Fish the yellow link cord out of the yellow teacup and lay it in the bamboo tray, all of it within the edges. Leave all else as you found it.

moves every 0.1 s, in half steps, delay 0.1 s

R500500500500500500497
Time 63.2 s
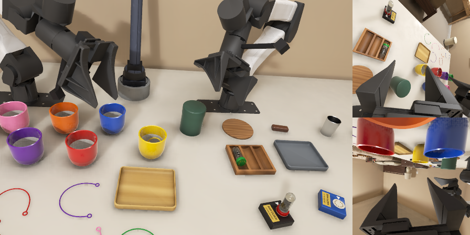C536 R472590365583540460531526591075 L538578373475566429419446478075

R504498500499496503500
R509496500497488506493
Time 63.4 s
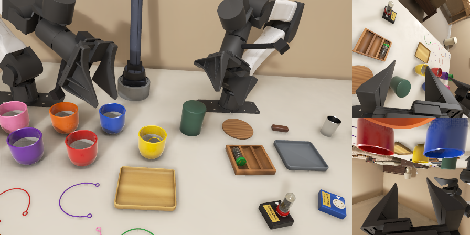C536 R472590365583540461530526592072 L538578373476566429419446478075

R520492499494476514500
R530486497491462521492
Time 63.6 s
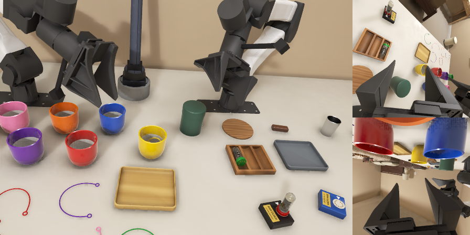C536 R474590366583543466523529593065 L538578373475566429419446478075

R543484495489452526500
R547488495486446530493
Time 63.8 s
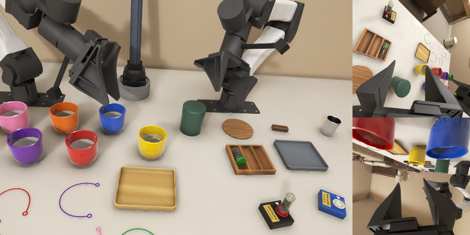C536 R477588365584549477506534594057 L538578373475566429419446478075

R551494493487444532500
R551498493487442532493
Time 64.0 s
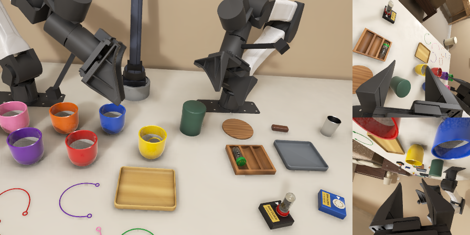C536 R482588365581558490485538591050 L538578373475566429419446478075

R551502493487444532500
R550504496487444532494
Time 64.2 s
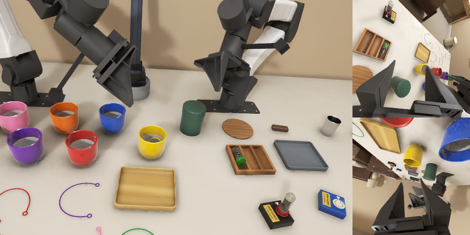C536 R487588364575566502464539585043 L538578373475566429419446478075

R549508494487444532500
R551510498487442532494
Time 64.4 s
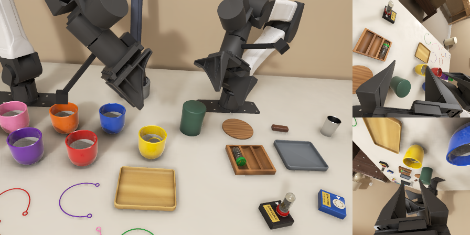C536 R491588363566574511445538575037 L538578373475566429419446478075

R551516498487442532500
R549520499490442532500
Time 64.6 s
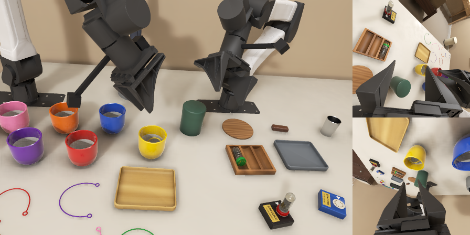C536 R496589363555581519429534561031 L538578373475566429419446478075

R542526498489446531500
R536530499490452528500
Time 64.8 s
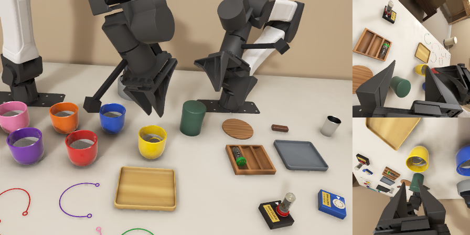C536 R500592362542587525416528546031 L538578373475566429419446478075

R525530500492462523500
R518524500495474516497
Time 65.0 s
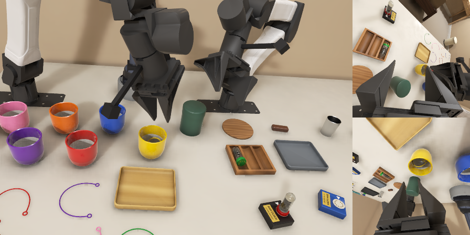C536 R503594362532591527408522533031 L538578373476566429419446478075

R509516500498484508497
hold
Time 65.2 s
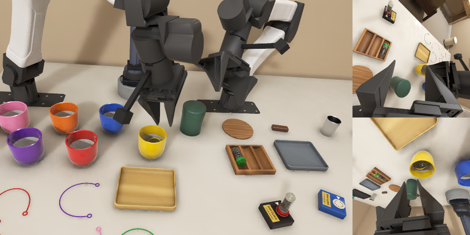C536 R504596362527592528406520528028 L538578373475566429419446478075

hold
hold
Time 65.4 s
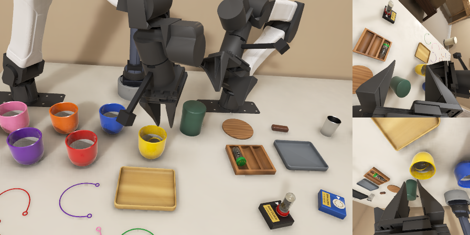C536 R504596362527592528406520527028 L538578373475566429419446478075

hold
R496508493504500503500
R489512488508500502500
R491520491
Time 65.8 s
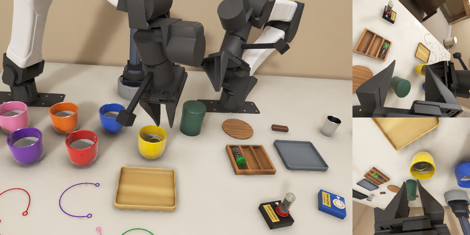C536 R503597361526592529406518527028 L538578373475566429419446478075

R497526495
R501544502502498499500
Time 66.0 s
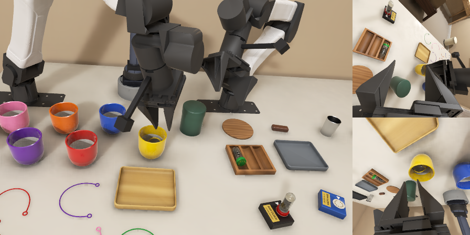C536 R503598361526591531406518527028 L538578373475566429419446478075

R502560499501500497500
R503566501500500496500
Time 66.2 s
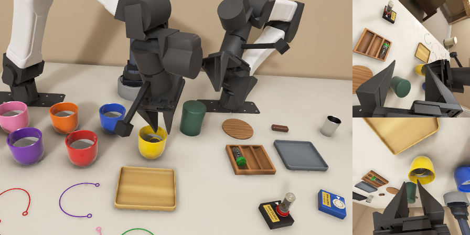C536 R503602361527591531406519527028 L538578373475566429419446478075

R504562500499500494500
R505550497499500494500
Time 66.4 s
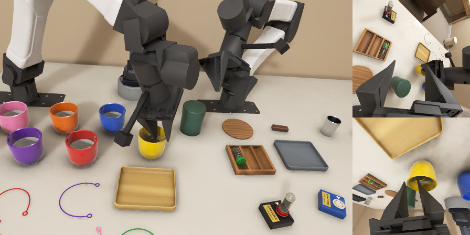C536 R504608361529591531406521527028 L538578373475566429419446478075

R508536498499500494500
R511520499498500492500
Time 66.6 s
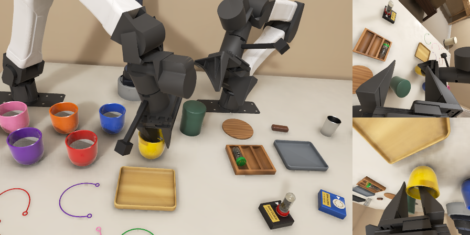C536 R504612361531590530406523527028 L538578373475566429419446478075

R509508495499502489500
R507498496498502488500
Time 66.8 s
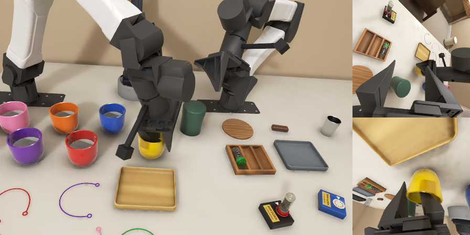C536 R506614360534590529407526527028 L538578373475566429419446478075

R507486501495500482500
R506474499493500474500
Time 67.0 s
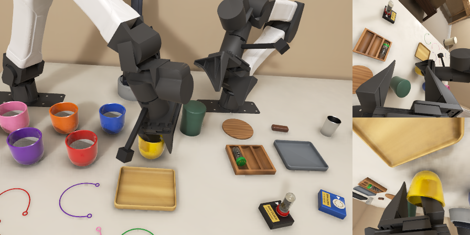C536 R506614360537588529408530527028 L538578373475566429419446478075

R505468497492502468500
R503464496491502466500
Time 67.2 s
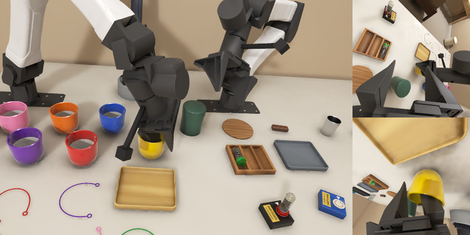C536 R507611360545585526411538526028 L538578373475566429419446478075

R503464496490502464500
R501464497490502464500
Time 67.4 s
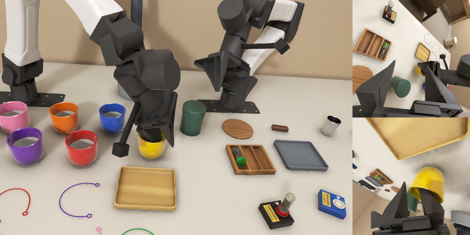C536 R507608360554581524416549525028 L538578373475566429419446478075

R503464496490500464500
R503462496492500472500
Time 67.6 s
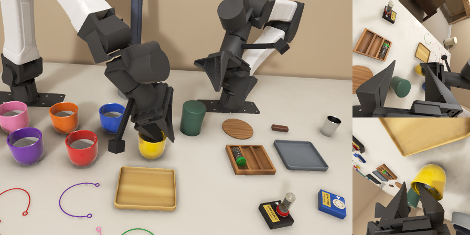C536 R507605360563575521423559524028 L538578373475566429419446478075

R503464496494500480500
R505468497
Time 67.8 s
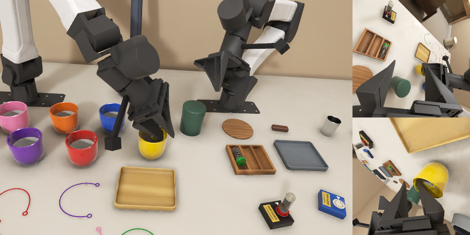C536 R507602359569570519428565523028 L538578373475566429419446478075

R507476496497500495472
R511486494
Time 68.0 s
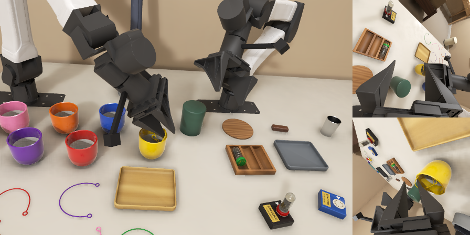C536 R508600359571568519429567522028 L538578373475566429419446478075

R511492492
R510494493
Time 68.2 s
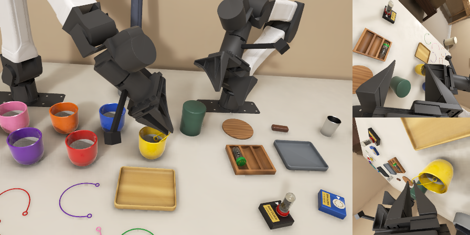C536 R508599359571568519429568522000 L538578373475566429419446478075

hold
R503500496
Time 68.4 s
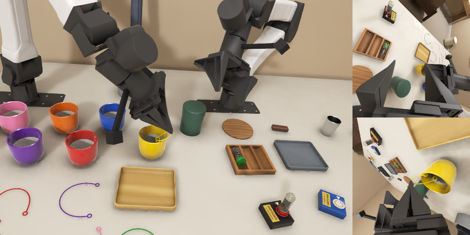C536 R509598359571568518430568521000 L538578373475566429419446478075

hold
hold
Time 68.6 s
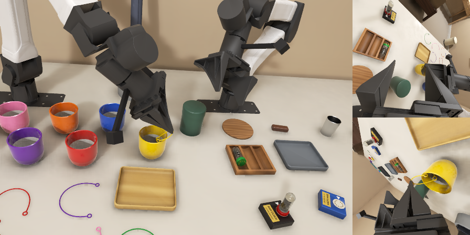C536 R509599359571568518430568521000 L538578373475566429419446478075

hold
R502488499503506501500
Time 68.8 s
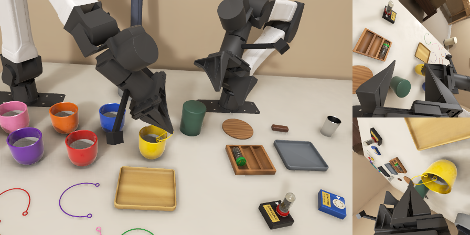C536 R509599359571568518430568521000 L538578373475566429419446478075

R501476497504514503500
R494458497506526508500
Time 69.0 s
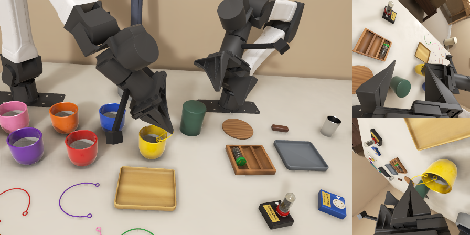C536 R509597358571568517430567525000 L538578373475566429419446478075

R487442498508538511500
R481438494511546512500
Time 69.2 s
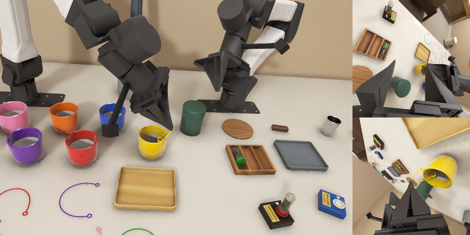C536 R508593358570571511431563535000 L538578373475566429419446478075

R478446489512550514500
R475458482513552516500
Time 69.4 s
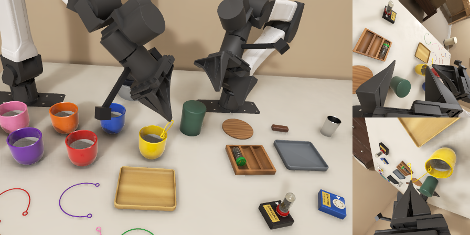C536 R506588357568574502435558548000 L538578373475566429419446478075

R475468475514552518500
R479478466514552518500
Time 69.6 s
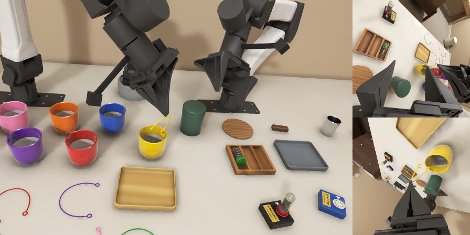C536 R503584355563577494442553562000 L538578373475566429419446478075

R486490460514552518500
R489504454514552518500
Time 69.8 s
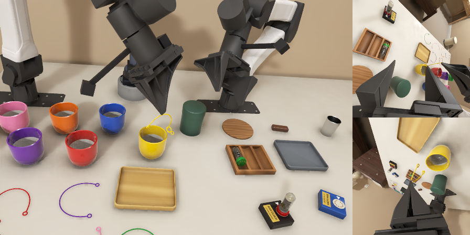C536 R502583351557581487450547573000 L538578373475566429419446478075

R490514447515552515500
R492526446513548516500
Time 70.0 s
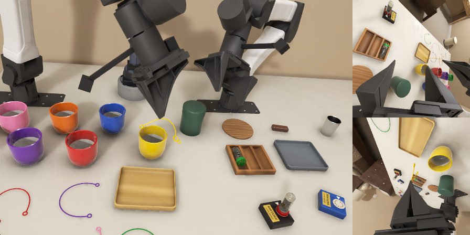C536 R501584346551584482461541583000 L538578373475566429419446478075

R492534450512544514500
R493540461511536512500
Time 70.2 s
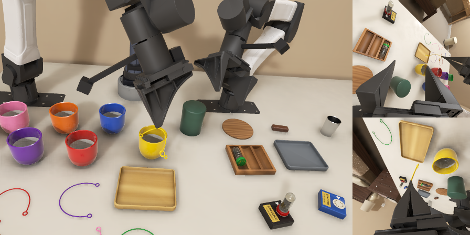C536 R500587341543587478472536589000 L538578373475566429419446478075

R494540472507528510500
R497530481506518506500
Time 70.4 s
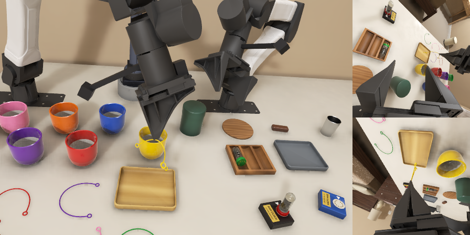C536 R500591339538589477480533592000 L538578373475566429419446478075

R498520488502512504500
R498510492501506502500
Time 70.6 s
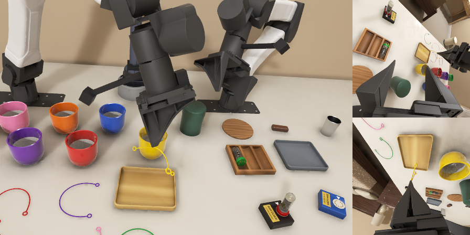C536 R500593338536590476483531593000 L538578373475566429419446478075

hold
hold
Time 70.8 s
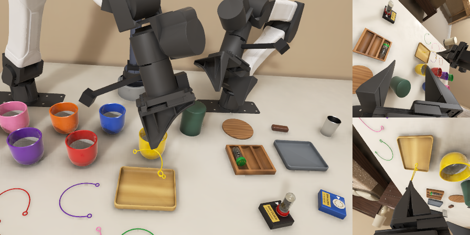C536 R499593337536590476483531594000 L538578373475566429419446478075

hold
hold
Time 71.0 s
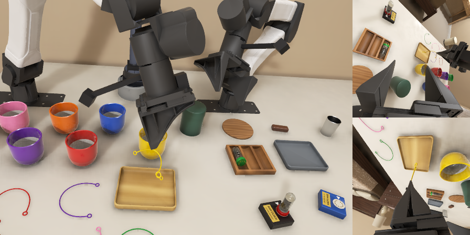C536 R499593338536590476483531594000 L538578373475566429419446478075

hold
hold
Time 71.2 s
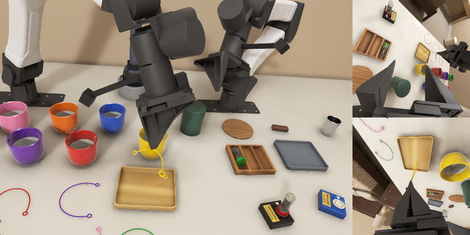C536 R499593338536590476483531594000 L538578373475566429419446478075

hold
hold
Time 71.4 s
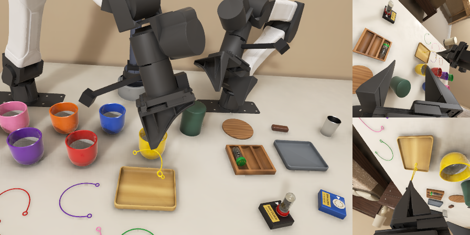C536 R499593338536590476483531594000 L538578373475566429419446478075

hold
hold
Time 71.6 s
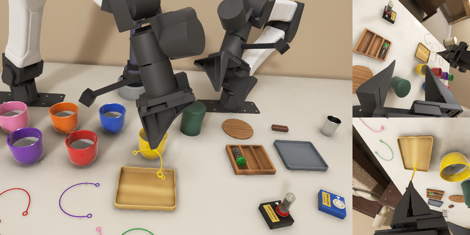C536 R499593338536590476483531594000 L538578373475566429419446478075

hold
R499514498
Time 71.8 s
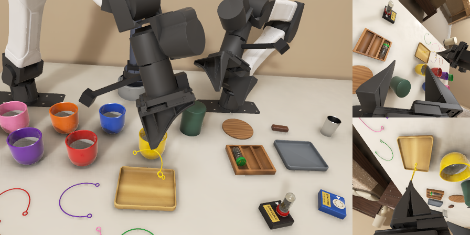C536 R499593338536590476483531594000 L538578373475566429419446478075

R500530500
R496554497
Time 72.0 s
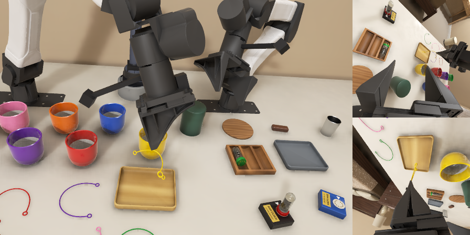C536 R500595338536590476483531593000 L538578373475566429419446478075

R494572494
R496578488
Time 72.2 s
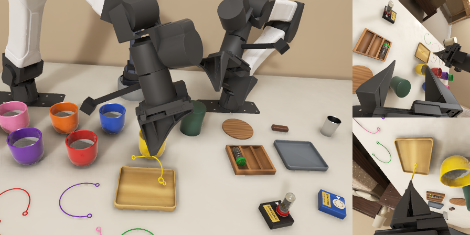C536 R499601337536590476484531594000 L538578373475566429419446478075

R497576481
R499566476
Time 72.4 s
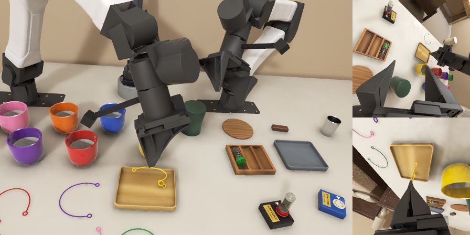C536 R499608336536590476484531594000 L538578373475566429419446478075

R500554475500500500520
R502538478
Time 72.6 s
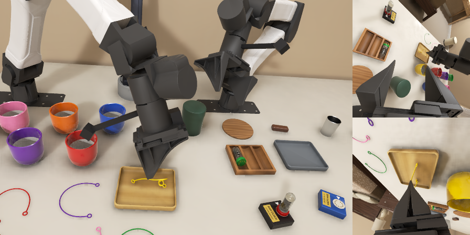C536 R500613333536590476484532594012 L538578373475566429419446478075

R501524486
R499516494
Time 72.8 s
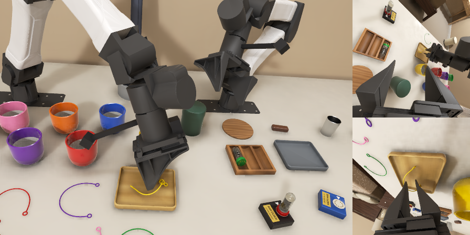C536 R500615332536590476484532594020 L538578373475566429419446478075

hold
hold
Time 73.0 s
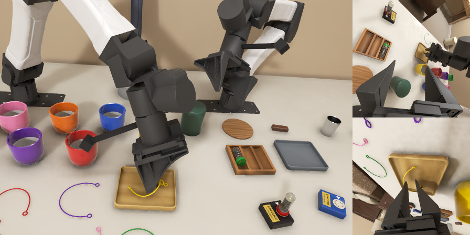C536 R500616332536590476484532594020 L538578373475566429419446478075

hold
R499490498501500502503
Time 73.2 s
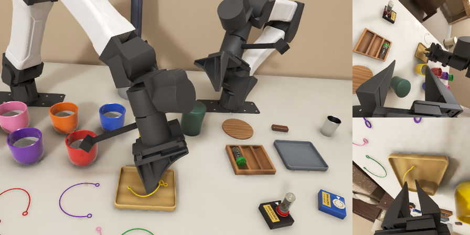C536 R500616332536590476484532594020 L538578373475566429419446478075

R496470500501500502518
R488440507
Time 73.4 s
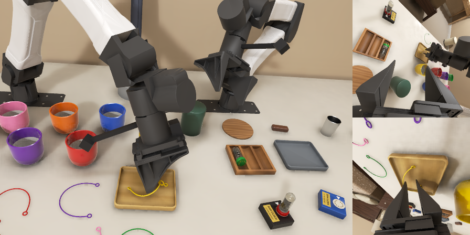C536 R499614332535590476484531594038 L538578373475566429419446478075

R477412517499500498520
R461394525
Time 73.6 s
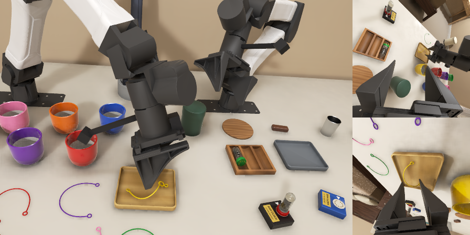C536 R497607334535591477484530594058 L538578373476566429419446478075

R450392533498500496514
R439406544
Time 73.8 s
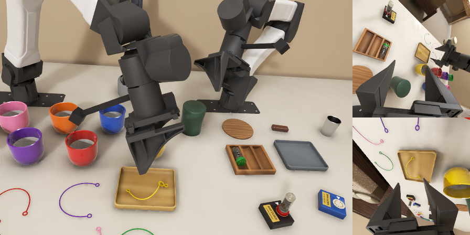C536 R493597336536590476484531594072 L538578373475566429419446478075

R433426554500500500503
R440454550
